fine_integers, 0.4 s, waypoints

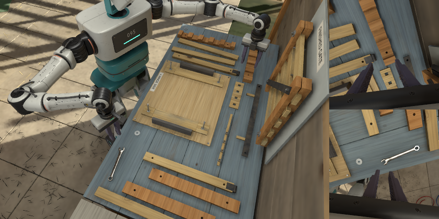R 390 -331 129, 1 0 -100, 0 -100 0, 26. L 549 500 117, 6 3 -100, 98 20 6, 65. Base. Camera 903 -533 1023, -41 41 -81, 70 71 0
39027,-33051,12868,-31410,57,-110,2637,54869,49961,11736,19645,24180,930,6536,0,0,0

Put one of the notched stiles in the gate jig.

39039,-33039,12883,-31415,57,-109,2637,53703,58025,11095,16703,26113,920,6536,5,0,-4
